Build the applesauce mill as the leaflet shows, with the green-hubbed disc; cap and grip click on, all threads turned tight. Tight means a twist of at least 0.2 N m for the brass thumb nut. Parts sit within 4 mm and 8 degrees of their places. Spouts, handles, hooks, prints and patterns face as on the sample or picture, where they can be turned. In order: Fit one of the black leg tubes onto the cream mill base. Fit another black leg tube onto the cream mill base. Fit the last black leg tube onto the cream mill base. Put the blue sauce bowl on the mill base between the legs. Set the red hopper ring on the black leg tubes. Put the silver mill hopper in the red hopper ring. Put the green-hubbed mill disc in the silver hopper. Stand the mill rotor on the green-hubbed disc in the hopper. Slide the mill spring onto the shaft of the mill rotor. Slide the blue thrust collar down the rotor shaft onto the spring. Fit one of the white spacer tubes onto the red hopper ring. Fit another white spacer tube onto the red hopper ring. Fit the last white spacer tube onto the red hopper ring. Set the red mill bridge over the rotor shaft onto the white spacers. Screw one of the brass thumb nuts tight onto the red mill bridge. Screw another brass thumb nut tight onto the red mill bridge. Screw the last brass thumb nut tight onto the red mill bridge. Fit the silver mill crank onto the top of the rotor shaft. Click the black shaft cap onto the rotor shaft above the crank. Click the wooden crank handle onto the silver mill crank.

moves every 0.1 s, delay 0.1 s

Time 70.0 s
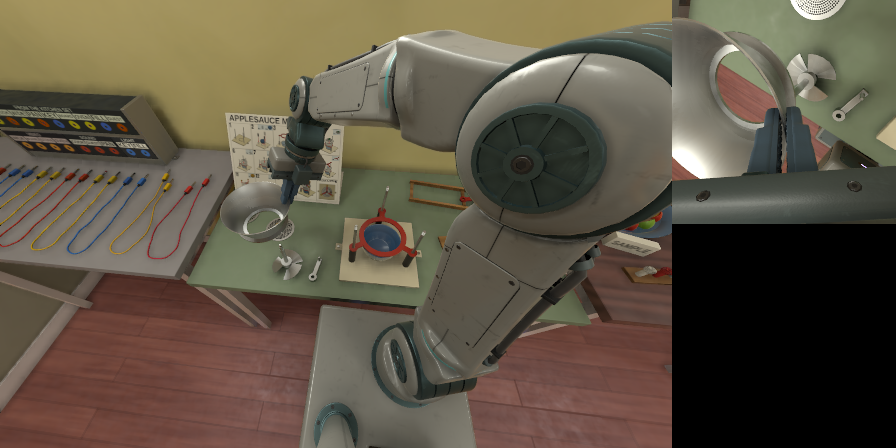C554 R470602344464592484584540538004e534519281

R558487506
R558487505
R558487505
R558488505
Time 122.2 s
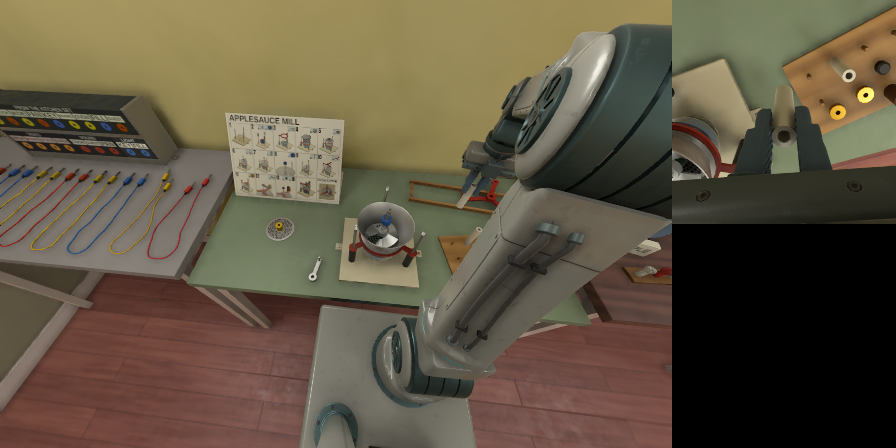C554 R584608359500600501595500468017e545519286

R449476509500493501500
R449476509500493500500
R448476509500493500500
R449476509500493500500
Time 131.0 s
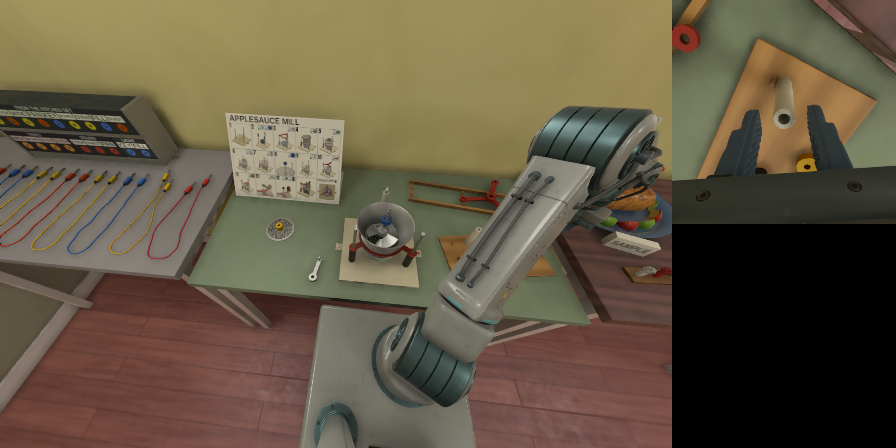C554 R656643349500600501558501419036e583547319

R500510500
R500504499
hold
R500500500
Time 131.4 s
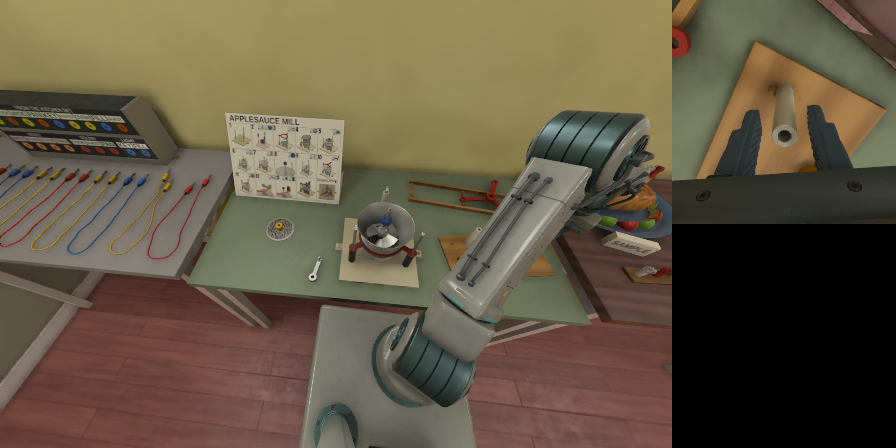C554 R656647349500600501558501419036e583548319

R500500500500500500472
hold
R500500500
hold
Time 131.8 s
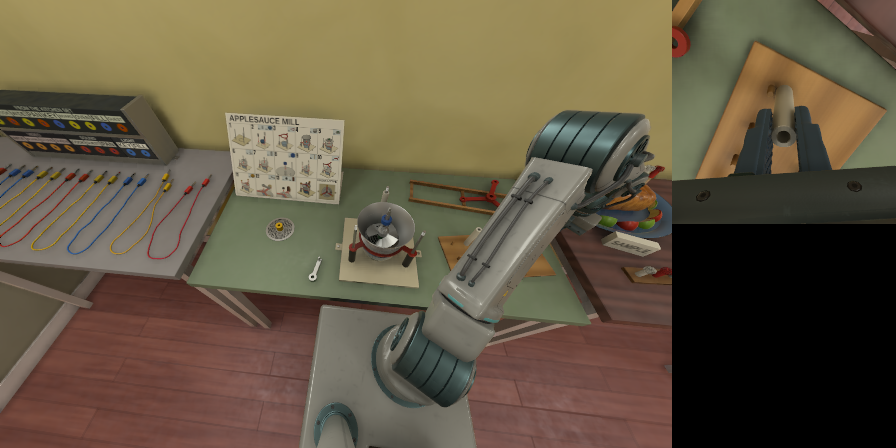C554 R656647349500600501558501419016e583548319

hold
hold
R500495500
R499489500
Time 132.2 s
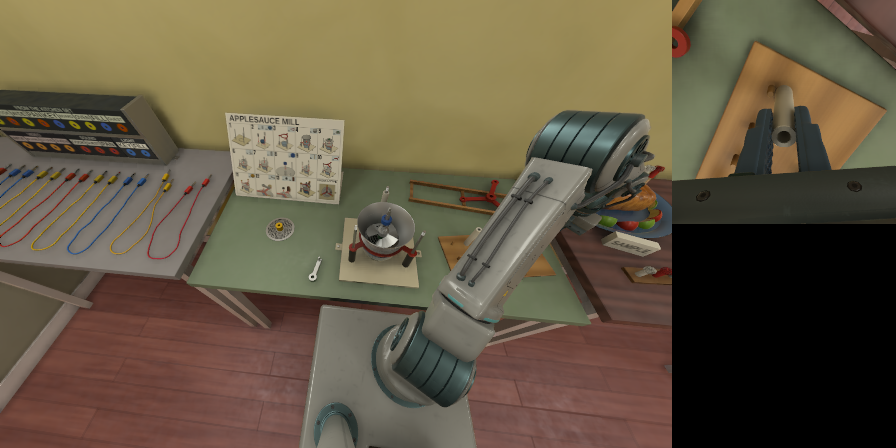C554 R656647349500600501558501419016e583548319

R497479500
R491471499
R478467498500501500500
R463469496
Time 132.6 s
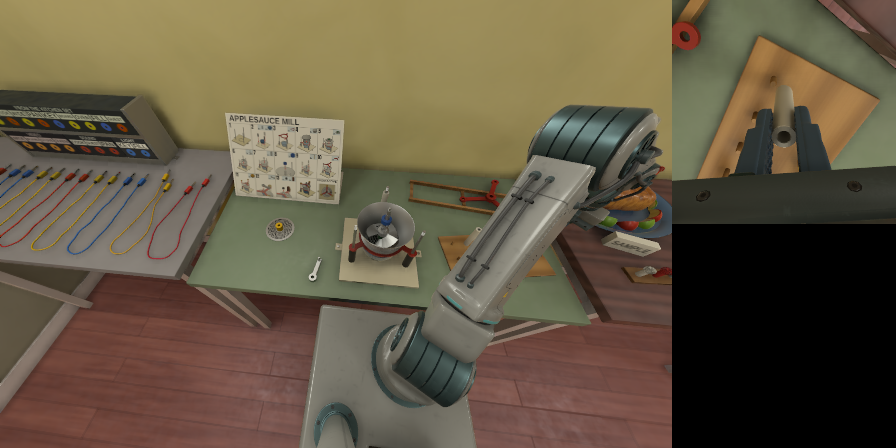C554 R654638349500600501558501419016e578542316

R452474495500502500500
R448478494500502501500
R447481495499502501500
R447482495499502501500
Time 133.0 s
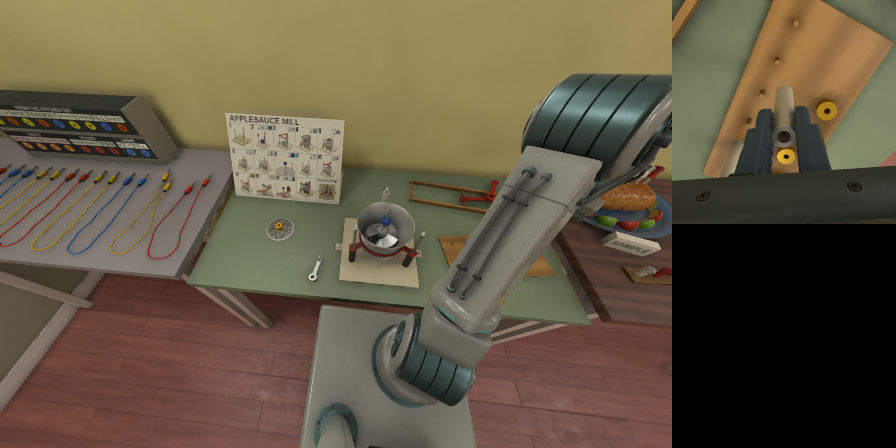C554 R635627347500600501556501417016e563530307

R447482495499502500500
R447482494500502500500
R447482494500502500500
R447482494500502501500
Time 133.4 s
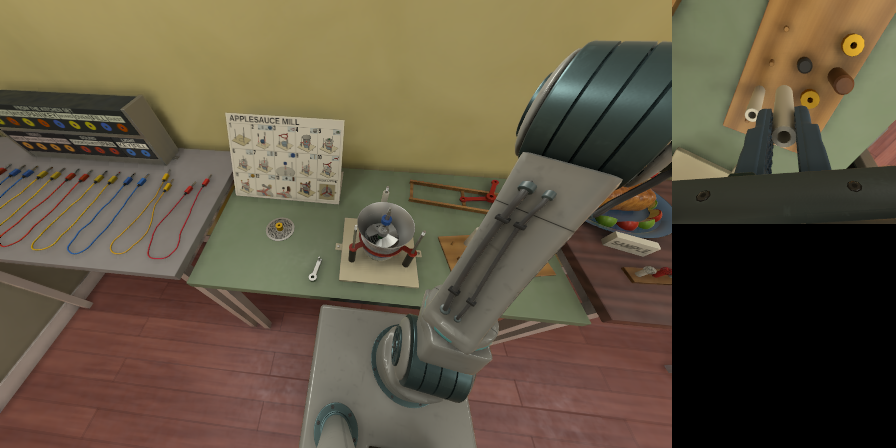C554 R613620345501600501554500416016e550521292

R447482495500502501500
R447482495500503501500
R447481495
R447481494499502500500
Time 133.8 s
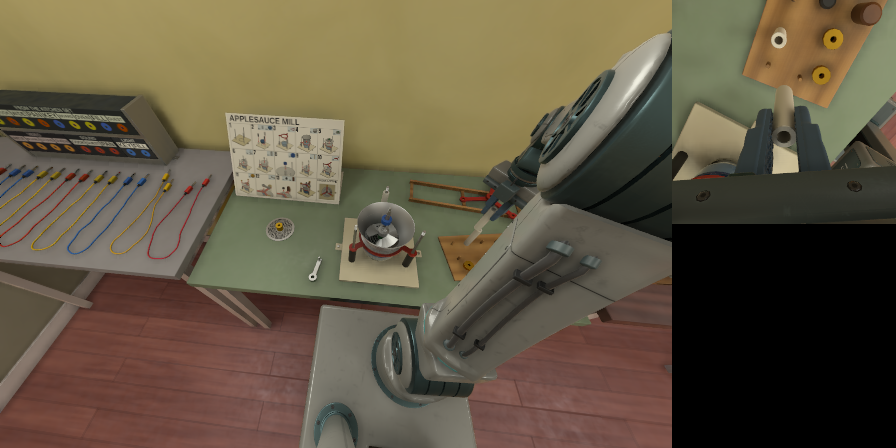C554 R591612342500600501551501414016e545517273

R447482494499502500500
R447482495500502501500
R447482495500502501500
R447482495500502501500
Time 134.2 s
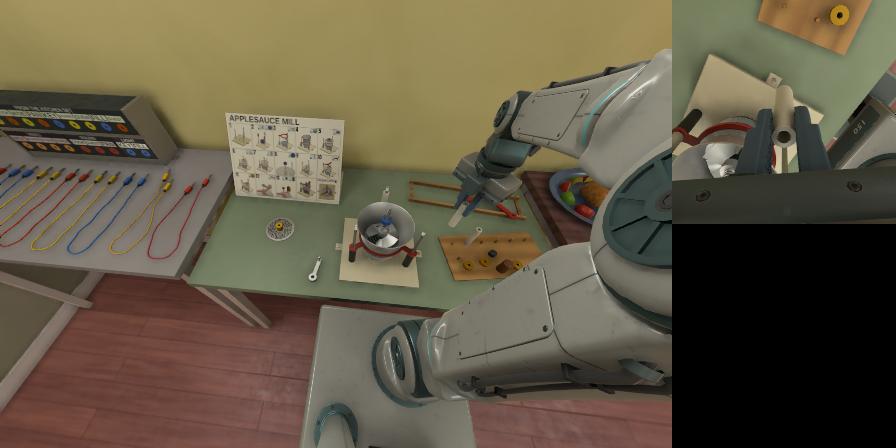C554 R572606340500600501549500413016e544517262

R447482494500502500500
R447482494500502500500e504503482
R447482495500502501500e504502487
R447482496500502501500e503501492
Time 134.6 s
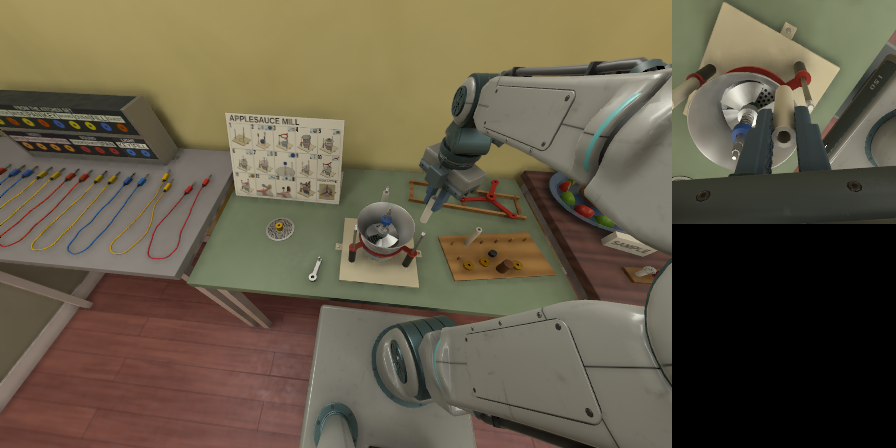C554 R548597337501600501546500411016e545518251

R447482495500503501500
R447482494
R449483495499502501500
R453485496
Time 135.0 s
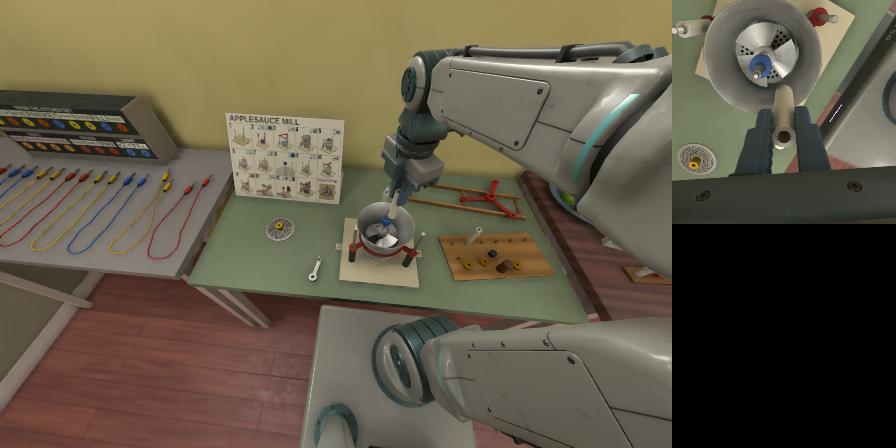C554 R529591335500600501543501410016e545518249

R461492497500502500500
R471499497
R483506498500501501500
R493509499
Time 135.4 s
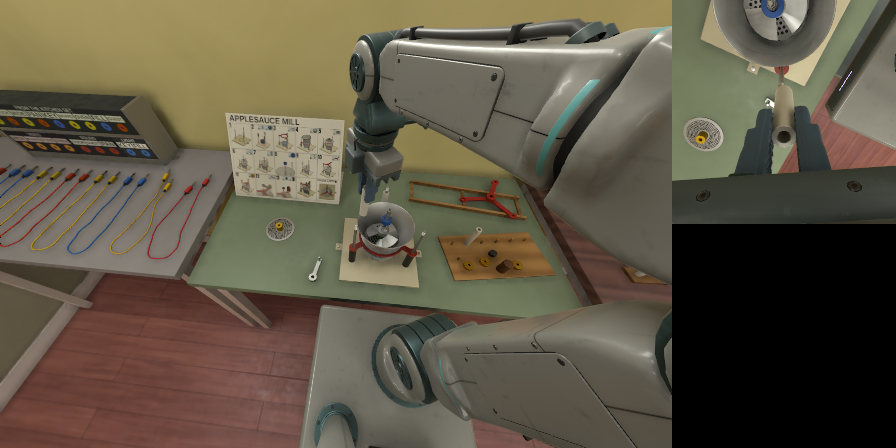C554 R512587334500600500541500409016e544518252

R499507500
hold
hold
hold
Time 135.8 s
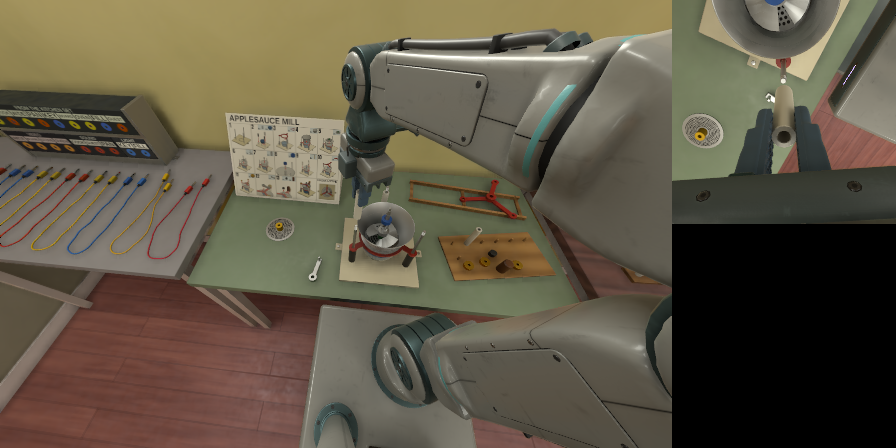C554 R510590333499600500541500409016e544518252

R500504500
R500509500500500499500
R500515501
R500518501
R500517500
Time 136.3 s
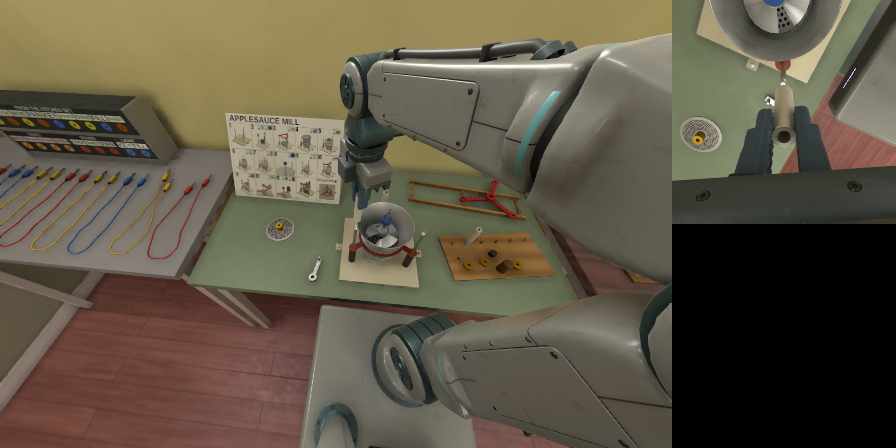C554 R510594333500600500541500409016e543517254

R500513500
R500510500
R500509501
R500509500
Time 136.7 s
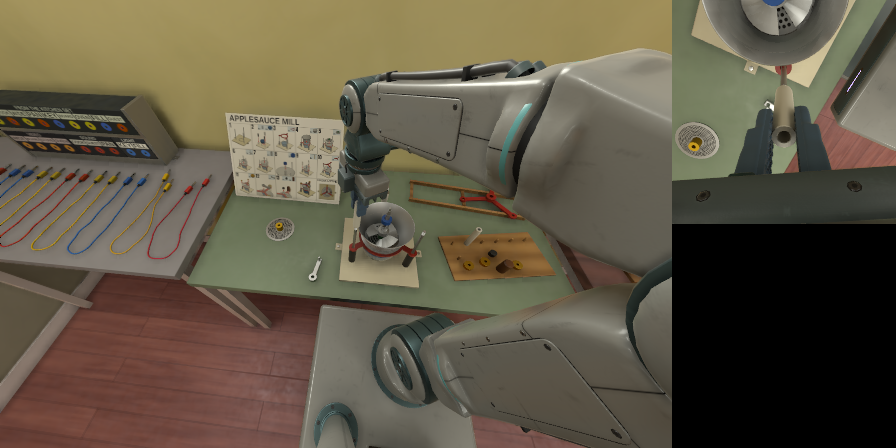C554 R510600333500600500541500409016e543517255

R500509500
R501507500
R500505500
R500503500
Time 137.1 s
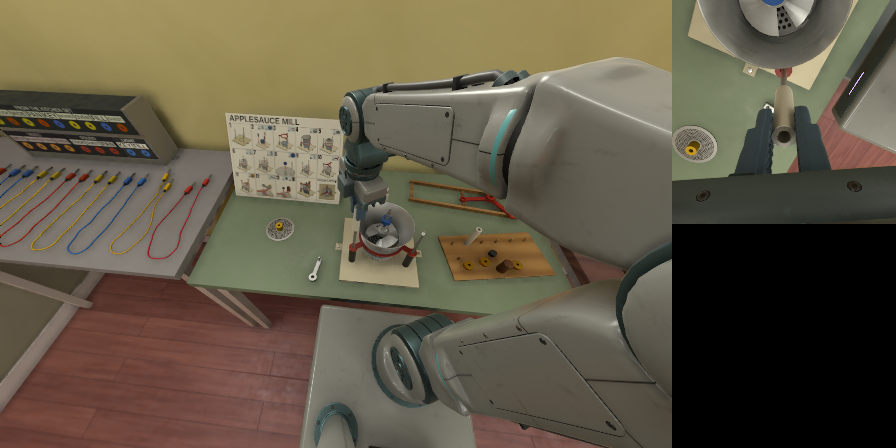C554 R510603334500600500541500409016e542517256

hold
hold
hold
R500504500
R500510500
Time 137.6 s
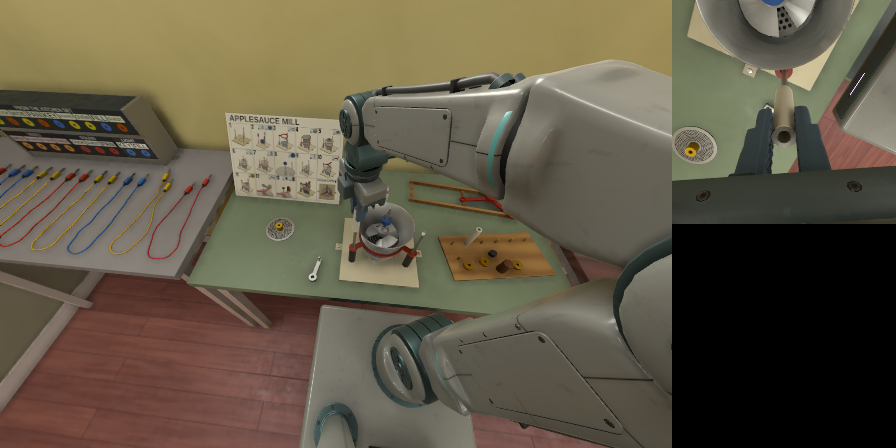C554 R510604334500600500541500409016e542517256

R500520500
R500529500
R500535500
R500536501
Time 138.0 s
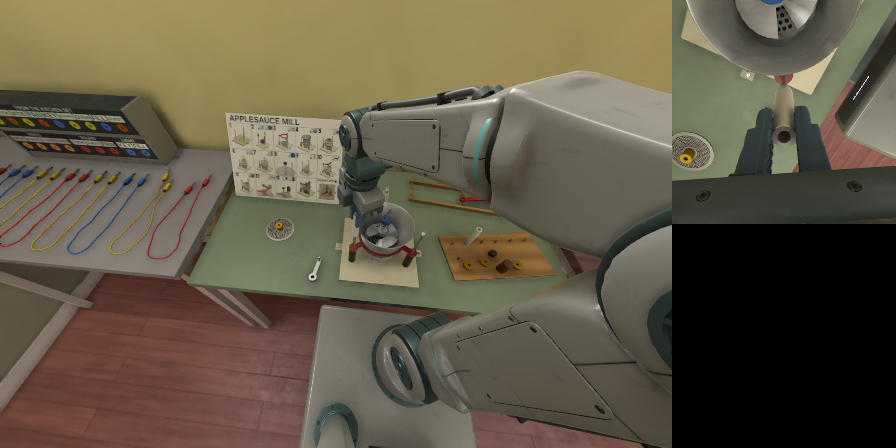C554 R510613333500600500541500409016e541517260

R500530501
R500522500
R500514500
R500508500
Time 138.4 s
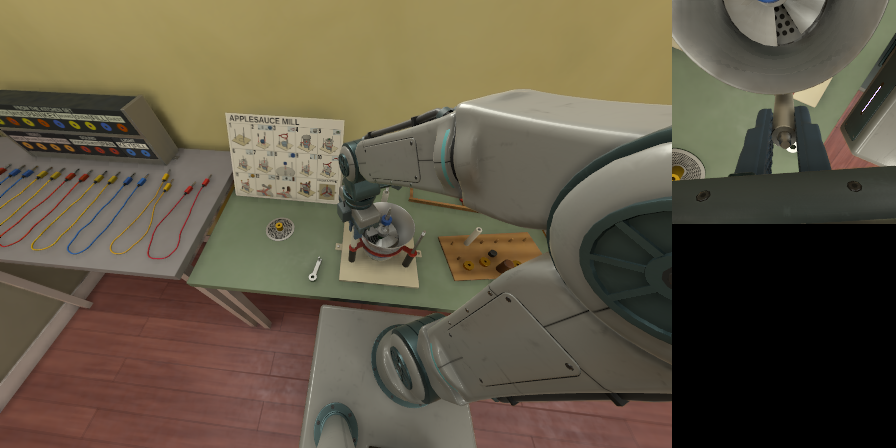C554 R510623333500600500541500409016e539517265

R500504500
hold
hold
R500500500500500500516
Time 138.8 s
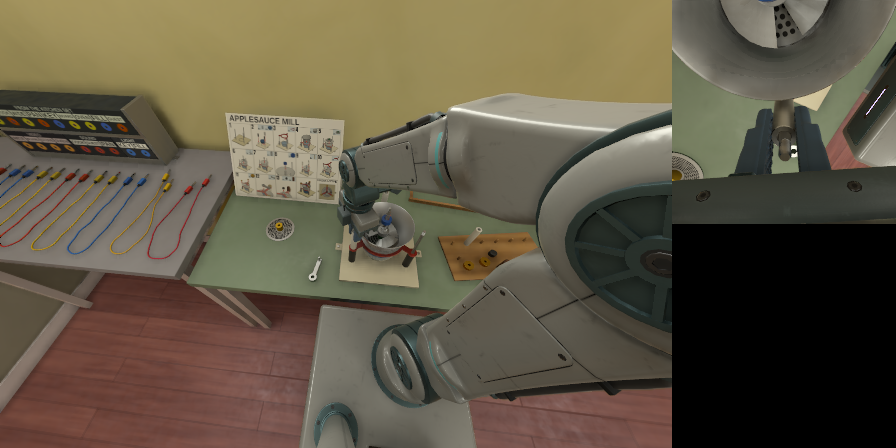C554 R510626333500600500541500409016e538517266

hold
hold
hold
R500499500
R500495500
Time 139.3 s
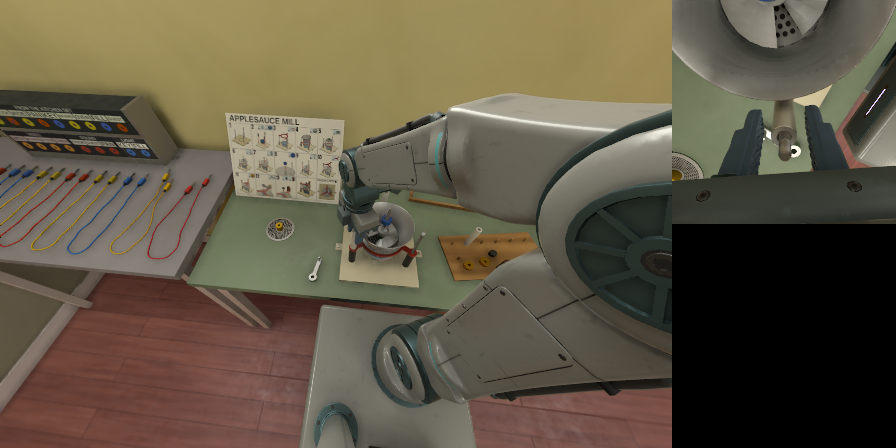C554 R510626333500600500541500409032e538517266

R500489500
R500478500
R501468500
R505458501
